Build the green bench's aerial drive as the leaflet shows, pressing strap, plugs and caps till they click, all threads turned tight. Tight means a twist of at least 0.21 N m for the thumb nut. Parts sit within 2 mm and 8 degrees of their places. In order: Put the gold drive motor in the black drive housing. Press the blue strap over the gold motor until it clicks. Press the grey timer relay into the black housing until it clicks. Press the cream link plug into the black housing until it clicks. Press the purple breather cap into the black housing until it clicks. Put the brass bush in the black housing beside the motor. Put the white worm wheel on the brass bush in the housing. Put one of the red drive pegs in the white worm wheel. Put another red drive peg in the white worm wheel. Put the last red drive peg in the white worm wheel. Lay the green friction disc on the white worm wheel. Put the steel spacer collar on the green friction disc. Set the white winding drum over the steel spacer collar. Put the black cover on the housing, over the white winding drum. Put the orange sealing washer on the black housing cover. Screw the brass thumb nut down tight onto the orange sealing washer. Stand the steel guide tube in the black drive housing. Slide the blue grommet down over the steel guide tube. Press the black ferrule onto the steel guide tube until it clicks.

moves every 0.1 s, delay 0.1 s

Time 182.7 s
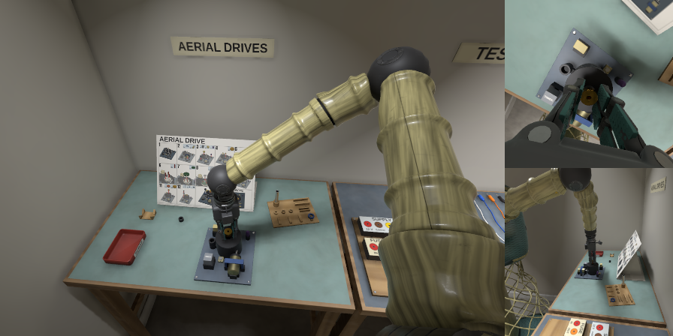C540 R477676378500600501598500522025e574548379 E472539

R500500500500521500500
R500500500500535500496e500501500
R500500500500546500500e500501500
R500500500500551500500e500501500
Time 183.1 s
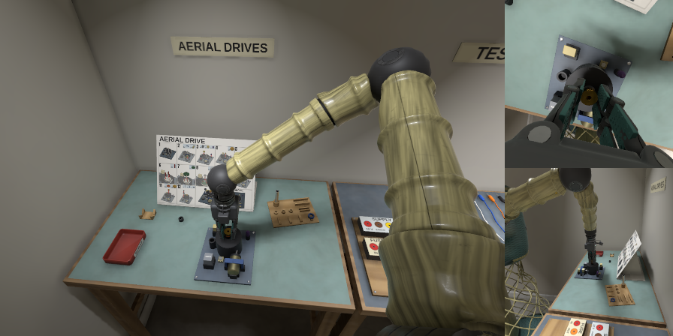C540 R477676378500600500599500484025e575548379 E472539

R500500500500552500500e500501500
R500500500500551499500
R500500500500551499500e499499500
R500500499500552499500e501503501
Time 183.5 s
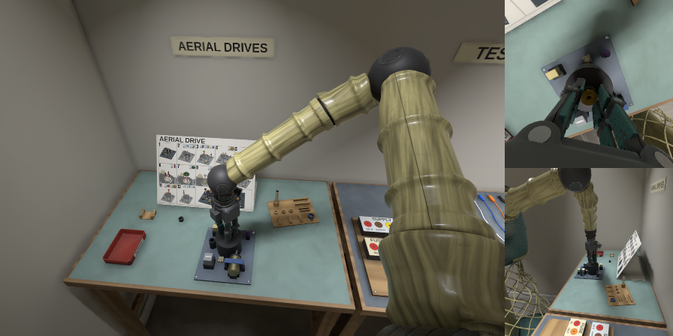C540 R477676378500600500560500420025e574548379 E472539

R500500499500552499500
R500500499500551500500e499499500
R500500499500551500500e500502500
R500500499500552499500
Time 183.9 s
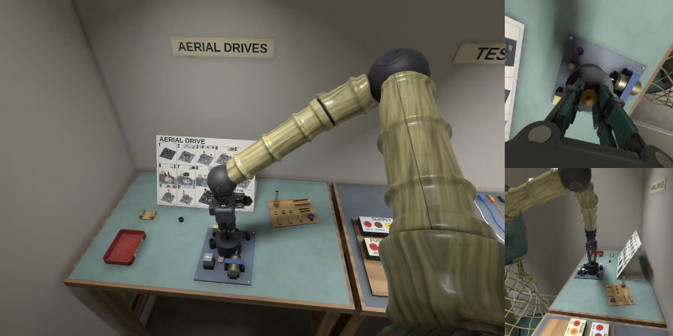C540 R477676378500600500488500401025e575548379 E472539

R500500499500552499500e499499500
R500500499500551499500
R500500499500552500500e501501500
R500500499500552500500e501500500
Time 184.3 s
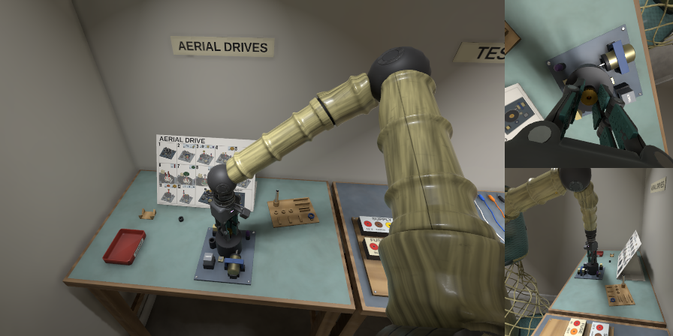C540 R477676378500600500422500437025e575548379 E472539

R500500499500551499500e500502501
R500500499500551499500
R500500499500552499500e500499500
R500499499500552499500
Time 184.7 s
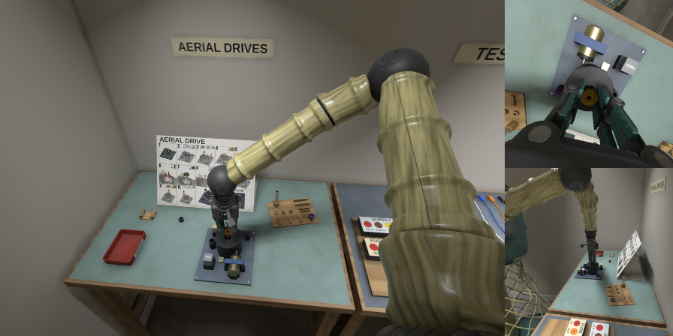C540 R477676378500600500400500509025e575548379 E472539

R500499499500550499500e500501500
R500499499500540499500
R500499499500529500500
R500499499500516500500
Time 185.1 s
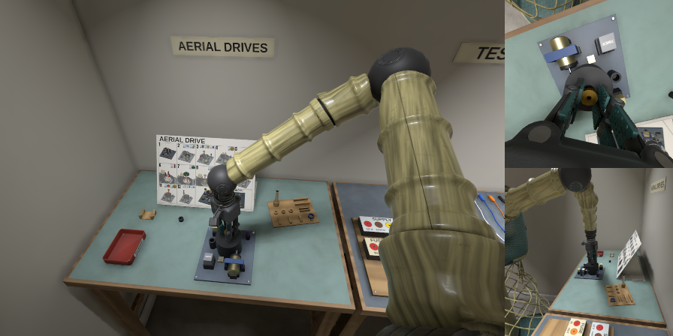C540 R477676378500600500426500568025e575548379 E472539

R500499499500506500500
hold
hold
R500499499500501500510
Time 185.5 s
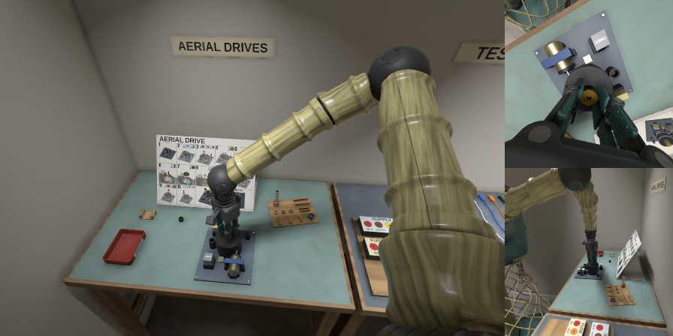C540 R477676378500600500434500575025e574547379 E472539

R500499499500501500508e501502500
R500499500500492500500e501502500
R500500500500479500500
R499500500500464500500e500500500
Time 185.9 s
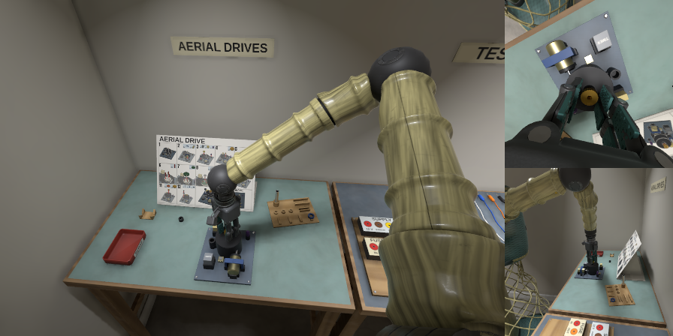C540 R477676378500600500428500570033e575548379 E472539

R499500500500454500500e501503501
R500500500500450500500
R500499499500449500500e500500500
R499500499500448500500
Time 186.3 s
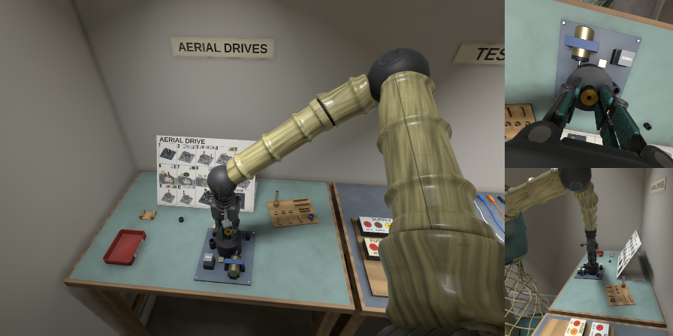C540 R477676378500600500400500509033e574548379 E472539

R499500500500448500500e501501500
R499499500500448500500
R500500499500449500500e501501500
R500499499500449500500
